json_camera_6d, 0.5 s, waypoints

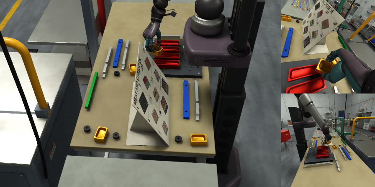R 80 -246 1789, 19 80 57, -66 54 -52, 40, tips 13 19 124, 24 73 126, 6 74 125, -10 43 56, -22 42 51. Base. Camera 2058, -3 -72 -70
{"arm": {"position": [0.080, -0.246, 1.789], "rotation": [0.725, 0.279, -0.630, -0.662, 0.536, -0.524], "gripper": 0.040, "thumb": [0.013, 0.019, 0.124], "index": [0.024, 0.073, 0.126], "middle": [0.006, 0.074, 0.125], "ring": [-0.010, 0.043, 0.056], "little": [-0.022, 0.042, 0.051]}, "base": [0.000, 0.000, 0.000]}

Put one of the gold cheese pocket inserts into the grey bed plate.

{"arm": {"position": [0.162, -0.231, 1.779], "rotation": [0.868, 0.117, -0.483, -0.440, 0.631, -0.639], "gripper": 0.025, "thumb": [0.017, 0.048, 0.117], "index": [0.022, 0.059, 0.122], "middle": [0.006, 0.061, 0.121], "ring": [-0.010, 0.043, 0.056], "little": [-0.021, 0.042, 0.051]}, "base": [0.000, 0.000, 0.000]}
